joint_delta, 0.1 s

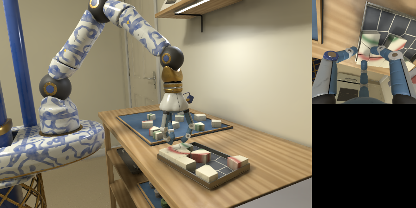R joints 21 31 -28 104 16 47 41, 390 -324 63, -1 -5 -100, -13 -99 5, 35, tips 0 -25 147, 22 13 146, -22 13 146. Torso joints 527. Base. Camera 64 -911 310, 40 89 -19, 91 -42 -4

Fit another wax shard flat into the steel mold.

R468487502517492495520511t500494500i505503500m495503500 B500500500
